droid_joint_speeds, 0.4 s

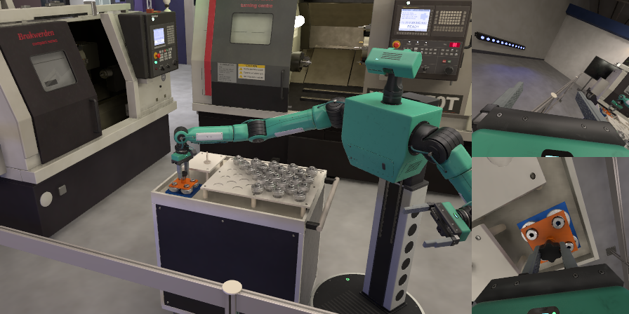R joints 60 47 -31 33 -131 91 -137, 652 -709 96, 0 0 -100, 93 37 0, 39. L joints -17 40 43 128 -88 48 -11, 487 452 347, 90 -43 -7, -39 -87 31, 110. Torso joints 703. Base. Camera 1451 995 973, -50 -77 -39, -84 55 0

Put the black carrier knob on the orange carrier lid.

[-0.02, -0.03, 0.13, 0.00, -0.12, 0.02, 1.73, 0.74, 0.00, 0.00, 0.00, 0.00, 0.00, 0.00, 0.00, 0.00, 0.000, 0.000, 0.000, 0.000]
